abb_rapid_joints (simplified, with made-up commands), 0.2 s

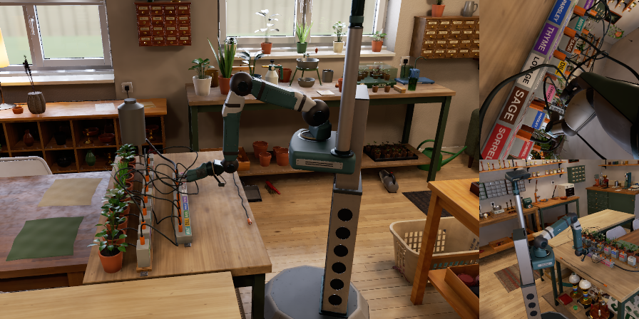R joints -19 62 117 -78 -72, 627 162 86, 90 -30 -32, 36 92 13, 20, tips 17 22 107, 17 70 107, 7 43 73. Torso joints 715. Base. Camera -9 1789 909, 20 -90 -39, -98 -22 1
MoveAbsJ [-18.6,61.5,116.8,-77.9,-72.4], v10, fine, tool0;
g_MoveTo 19.6;
Set_thumb [16.7,22.2,106.6];
Set_index [16.9,70.3,107.3];
Set_middle [6.6,43.2,73.2];
Set_torso [715.1];
Set_base [0.0,0.0,0.0];

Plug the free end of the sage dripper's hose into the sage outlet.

MoveAbsJ [-19.0,55.1,121.1,-75.8,-72.5], v200, fine, tool0;
g_MoveTo 18.9;
Set_thumb [16.6,23.4,106.3];
Set_index [16.7,70.8,107.2];
Set_middle [6.6,43.4,74.8];
Set_base [0.2,0.0,0.0];
